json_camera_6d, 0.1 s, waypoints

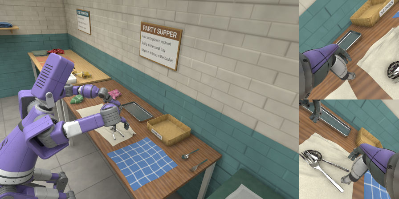R -226 226 1412, -7 89 46, 83 -20 52, 72, tips 15 3 124, 21 90 126, 4 90 125, -13 91 122. L -292 112 1605, -8 88 47, -92 12 -38, 42, tips 15 -18 125, 24 -75 125, 6 -75 125, -10 -40 66. Base. Camera 937, 7 -88 -46
{"right": {"position": [-0.226, 0.226, 1.412], "rotation": [-0.556, -0.418, 0.719, 0.828, -0.204, 0.522], "gripper": 0.072, "thumb": [0.015, 0.003, 0.124], "index": [0.021, 0.090, 0.126], "middle": [0.004, 0.090, 0.125], "ring": [-0.013, 0.091, 0.122]}, "left": {"position": [-0.292, 0.112, 1.605], "rotation": [0.395, 0.462, -0.794, -0.916, 0.124, -0.382], "gripper": 0.042, "thumb": [0.015, -0.018, 0.125], "index": [0.024, -0.075, 0.125], "middle": [0.006, -0.075, 0.125], "ring": [-0.010, -0.040, 0.066]}, "base": [0.000, 0.000, 0.000]}

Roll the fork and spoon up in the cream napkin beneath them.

{"right": {"position": [-0.243, 0.226, 1.420], "rotation": [-0.583, -0.413, 0.700, 0.809, -0.218, 0.545], "gripper": 0.072, "thumb": [0.015, 0.003, 0.124], "index": [0.021, 0.090, 0.126], "middle": [0.004, 0.090, 0.126], "ring": [-0.013, 0.091, 0.121]}, "left": {"position": [-0.292, 0.113, 1.605], "rotation": [0.395, 0.462, -0.794, -0.916, 0.125, -0.382], "gripper": 0.043, "thumb": [0.015, -0.018, 0.125], "index": [0.023, -0.075, 0.125], "middle": [0.006, -0.075, 0.125], "ring": [-0.010, -0.040, 0.065]}, "base": [-0.001, 0.000, 0.000]}
